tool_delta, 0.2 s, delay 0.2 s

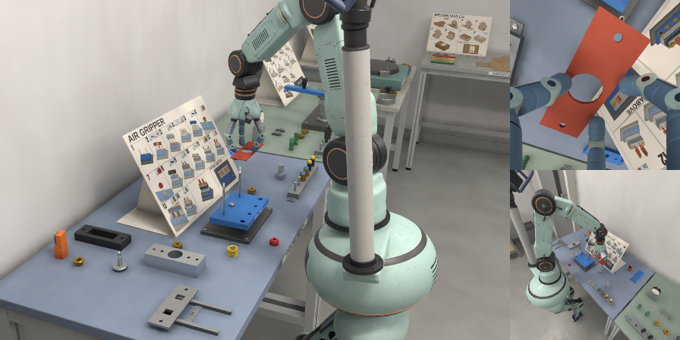R -13 602 1518, 1 100 1, -93 1 37, 50, tips 0 -33 147, 27 18 146, -28 18 146. Base. Camera 768, 1 41 91, 100 -3 0

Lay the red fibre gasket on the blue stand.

R588489458500501499485t500506498i498496499m502496499 B500500500
